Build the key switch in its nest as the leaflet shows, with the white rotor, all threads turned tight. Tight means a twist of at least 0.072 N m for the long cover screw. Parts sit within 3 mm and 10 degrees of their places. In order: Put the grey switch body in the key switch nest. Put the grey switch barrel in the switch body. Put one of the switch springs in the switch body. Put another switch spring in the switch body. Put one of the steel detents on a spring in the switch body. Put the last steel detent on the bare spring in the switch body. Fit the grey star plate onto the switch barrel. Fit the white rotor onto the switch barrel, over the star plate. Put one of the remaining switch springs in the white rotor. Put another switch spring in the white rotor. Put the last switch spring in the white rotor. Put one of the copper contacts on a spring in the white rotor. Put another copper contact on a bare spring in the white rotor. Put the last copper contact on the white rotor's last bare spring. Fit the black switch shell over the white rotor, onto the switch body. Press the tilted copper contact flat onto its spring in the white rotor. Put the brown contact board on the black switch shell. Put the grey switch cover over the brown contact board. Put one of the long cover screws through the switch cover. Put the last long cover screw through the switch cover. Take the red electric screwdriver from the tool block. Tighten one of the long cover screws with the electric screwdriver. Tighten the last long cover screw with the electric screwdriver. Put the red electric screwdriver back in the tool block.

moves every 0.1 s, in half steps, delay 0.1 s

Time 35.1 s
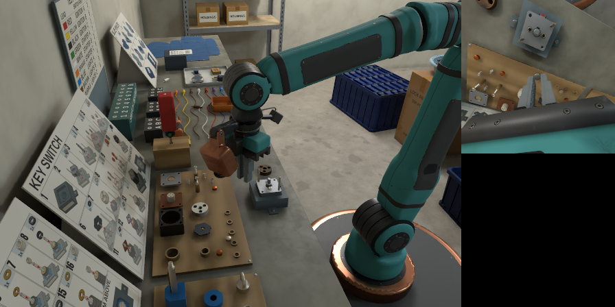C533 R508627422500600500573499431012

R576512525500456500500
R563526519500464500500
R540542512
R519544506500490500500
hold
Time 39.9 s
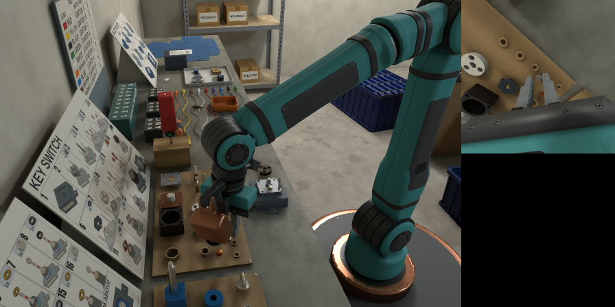C533 R497646394500600500589500455018

hold
hold
hold
R502498501500500500482
hold
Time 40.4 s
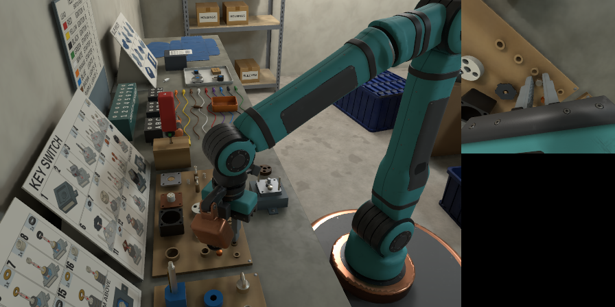C533 R497648394500600500589500455016

hold
hold
R502494501
R501472502
R503444505
R511412518
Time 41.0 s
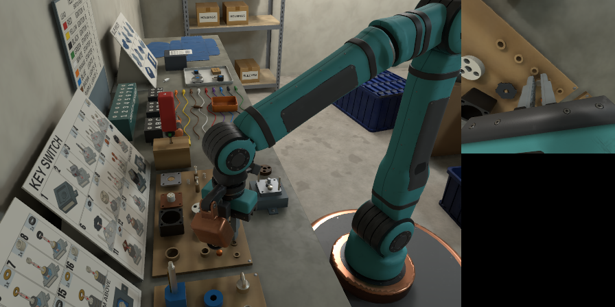C533 R497645395500600500589500455012

R523394534
R540400562
R555418588
R566450608
R571472618
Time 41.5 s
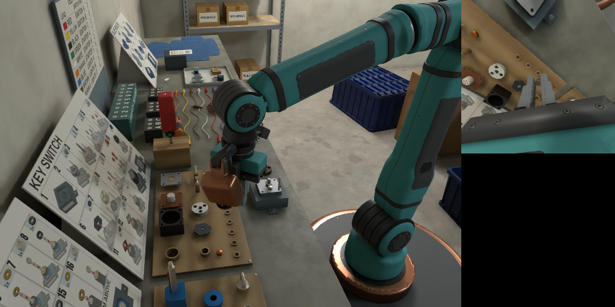C533 R505627407500600499589500455012

R574490621
R574498621
R574508616
R568516608
R550536578
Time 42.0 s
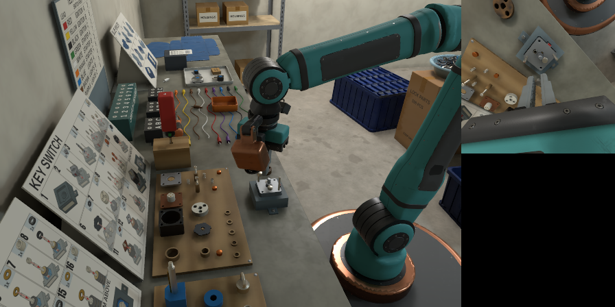C533 R519627431500600499589500455012

R528548544
R511544518
R503526505
hold
hold
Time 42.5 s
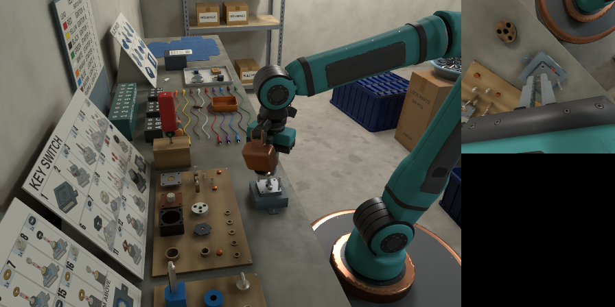C533 R522634437500600500589500455012

hold
R502508501
R501516502
R501522502
R501520502
R502518501
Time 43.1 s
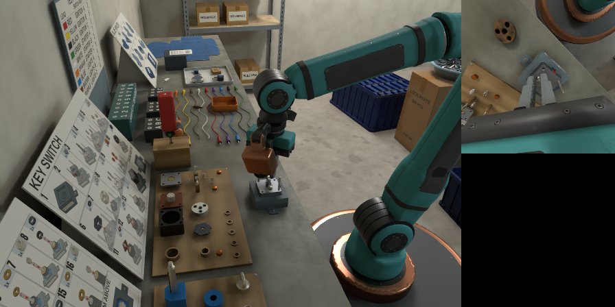C533 R522637437500600500589500455012

R502516501
hold
hold
R502500501
hold
hold
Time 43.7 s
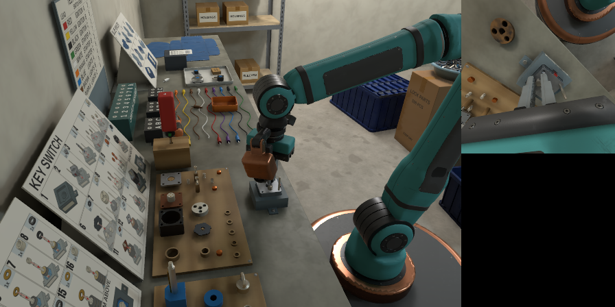C533 R522640437500600500589500455012

R502498501500502500532
hold
hold
hold
R502486501
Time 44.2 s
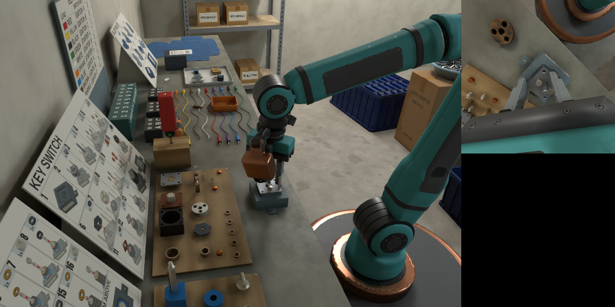C533 R522640437500600500589500454044

R502464501
R500434500
R499406498500502500500
R489406488500510500500
R474428475500524500500
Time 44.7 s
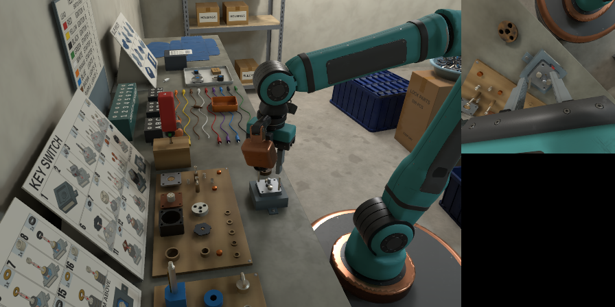C533 R522627436500600500588500453044

R461458463500536500500
R451480456500544500500
R449490453500546500500
R449494453500548500500
R449496453500548500500
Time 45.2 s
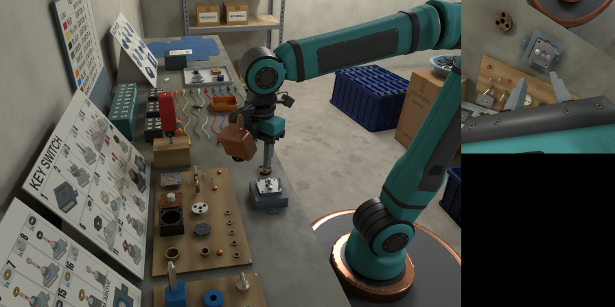C533 R512622428500600501571500430044

R451496456498546501500
R449498453498546501500
R449498455499546502500
R449500453500546500500
R449498453500546500500
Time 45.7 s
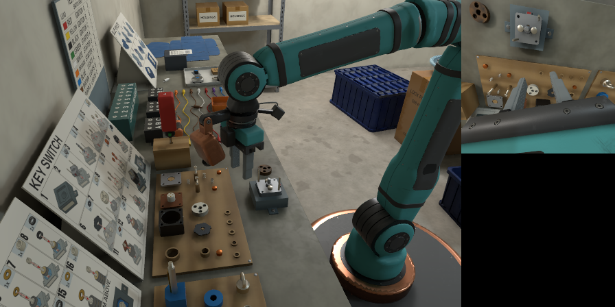C533 R502621418500600500544500410044

R451500454500546500500
R449500453499546502500
R449504453499546502500
R449510453499546502500
R451520454500546500500
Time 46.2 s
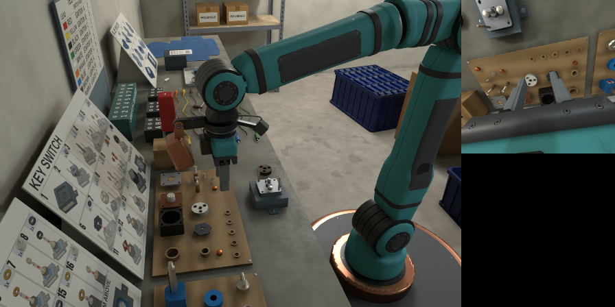C533 R491622409500600500512500401044

R453534456500546500500
R456550460498542499500
R462570466498536499500
R472578475499526502500
R482578484499516502500
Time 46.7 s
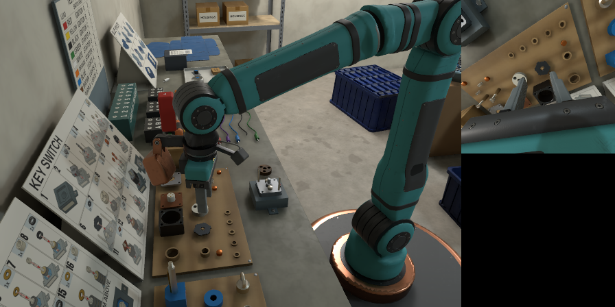C533 R482633401501600500484500401044

R492560491499508502500
R499536498
hold
hold
hold
